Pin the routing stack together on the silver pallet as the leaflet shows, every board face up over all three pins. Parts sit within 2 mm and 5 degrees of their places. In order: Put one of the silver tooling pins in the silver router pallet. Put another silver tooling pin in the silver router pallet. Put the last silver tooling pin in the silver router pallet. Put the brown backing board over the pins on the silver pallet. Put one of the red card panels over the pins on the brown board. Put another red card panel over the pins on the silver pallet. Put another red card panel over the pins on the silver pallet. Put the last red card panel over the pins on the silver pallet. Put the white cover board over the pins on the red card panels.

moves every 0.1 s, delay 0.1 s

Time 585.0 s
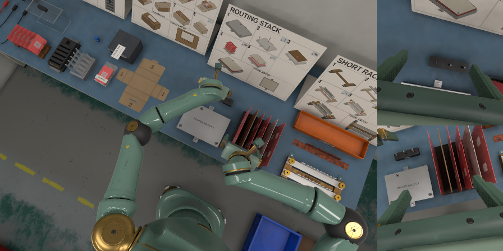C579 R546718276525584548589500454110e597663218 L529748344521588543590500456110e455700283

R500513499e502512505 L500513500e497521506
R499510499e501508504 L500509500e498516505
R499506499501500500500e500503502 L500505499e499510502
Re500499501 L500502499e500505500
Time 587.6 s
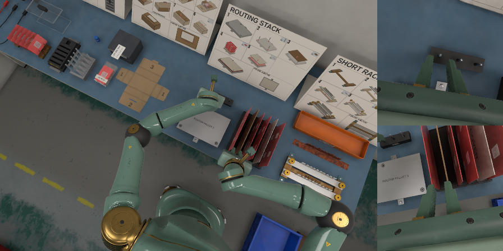C579 R545736271524584548589500455017e598673220 L527764341520588543591500458025e453712283

L500501501
L501504503
L503507505
L504508507
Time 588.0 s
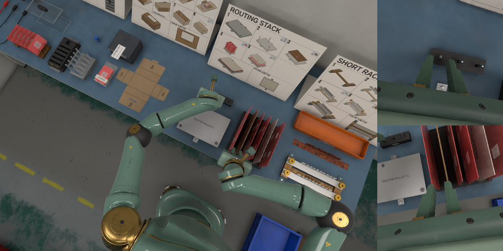C579 R545736271524584548589500455017e598673220 L528766343520588543591500458025e454713282

L503508507
L502507506
L502504503
L501502502
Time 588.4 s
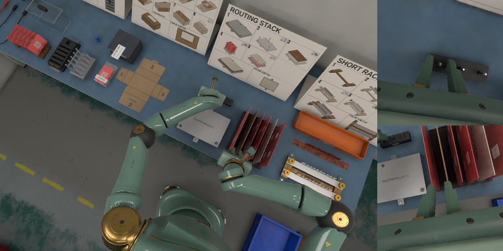C579 R545736271524584548589500455017e598673220 L529769345520588543591500458025e458713282

hold
hold
L500499499500500500475
hold
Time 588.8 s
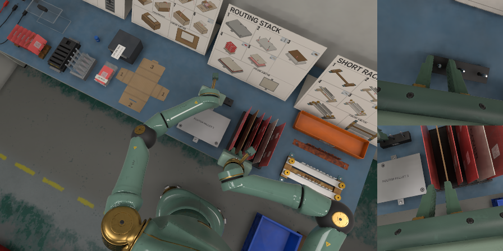C579 R545736271524584548589500455017e598673220 L529770345520588543591500458017e458713282

hold
hold
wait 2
L500497500
L499494500
